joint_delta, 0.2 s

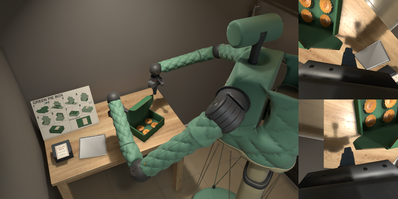R joints 52 48 -71 104 66 -82 61, 726 -232 187, 1 7 -100, 15 99 7, 0. L joints 36 25 -40 94 45 -104 31, 786 142 187, -1 -7 -100, 15 99 -7, 0. Torso joints 932. Base. Camera -87 1062 1466, 42 -62 -66, -85 -53 -3

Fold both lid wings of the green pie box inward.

R500499500500500500501501 L500499499500499500501500 B500500500
